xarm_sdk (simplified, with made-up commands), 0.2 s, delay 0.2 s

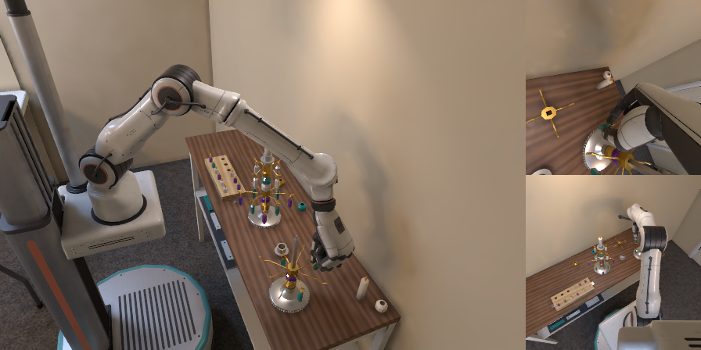R 584 -395 119, -32 12 -94, 45 -86 -26, 0, tips 28 53 176, 29 84 178, 8 57 91, -14 54 84, -30 54 77. Base. Camera 170 -952 945, 30 74 -60, 93 -36 3
arm.set_servo_cartesian([583.9, -394.7, 119.2, -164.4, 12.6, 31.1])
arm.set_gripper_position(0)
arm.move_thumb(28.3, 53.0, 176.0)
arm.move_index(29.2, 84.5, 177.6)
arm.move_middle(8.0, 57.1, 90.9)
arm.move_ring(-13.8, 53.7, 83.9)
arm.move_little(-30.1, 53.8, 77.1)
base.move(0.0, 0.0, 0.0)

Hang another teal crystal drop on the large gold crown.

arm.set_servo_cartesian([583.6, -393.1, 119.5, -164.5, 12.5, 31.0])
arm.move_thumb(28.4, 57.0, 174.7)
arm.move_index(29.9, 81.2, 176.6)
arm.move_middle(7.2, 56.8, 91.2)
arm.move_ring(-14.2, 53.7, 83.2)
arm.move_little(-29.4, 54.1, 77.8)
base.move(-0.1, 0.0, 0.0)
